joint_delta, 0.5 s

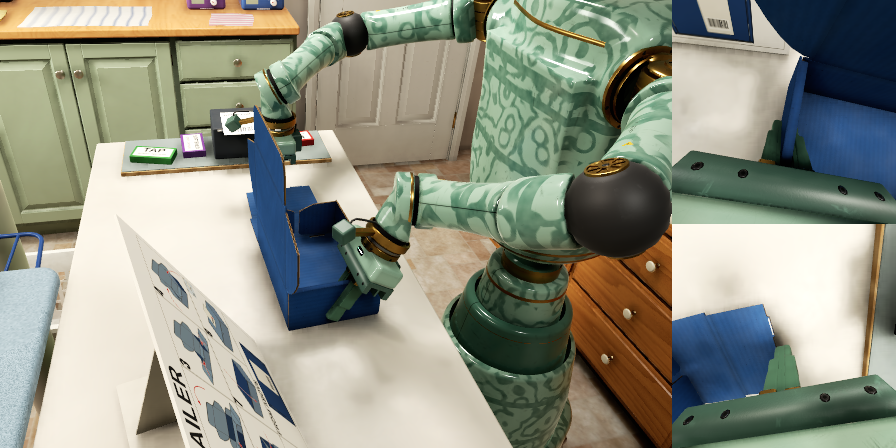R joints 80 32 -84 85 108 -104 83, 530 -172 26, 0 -2 -100, 5 -100 2, 0. L joints 99 44 -120 117 62 -74 115, 509 209 26, 52 4 -85, 6 -100 -1, 9. Torso joints 325. Base. Camera 691 795 606, -24 -79 -57, -97 25 6

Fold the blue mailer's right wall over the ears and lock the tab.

R542482499511553469541500 L493500500500484503507491 B500500500
